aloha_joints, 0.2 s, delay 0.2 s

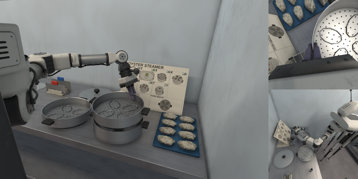R joints -38 92 87 92 69 77 54, 766 -164 132, -10 -41 -91, -97 26 -1, 6. Torso joints 623. Base. Camera 21 -374 483, 89 25 -37, 29 -95 6
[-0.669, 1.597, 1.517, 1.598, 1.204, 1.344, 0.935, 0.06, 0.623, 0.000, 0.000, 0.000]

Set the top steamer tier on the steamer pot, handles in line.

[-0.637, 1.587, 1.553, 1.538, 1.169, 1.392, 0.885, 0.00, 0.623, 0.000, 0.000, 0.000]
